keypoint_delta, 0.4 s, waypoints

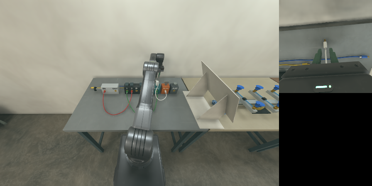R 205 619 904, 0 100 6, 100 0 1, 26. Base. Head 0 45. Camera 708, 0 71 71, 100 0 0

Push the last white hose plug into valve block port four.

R500566494499498518499498518 B500500500
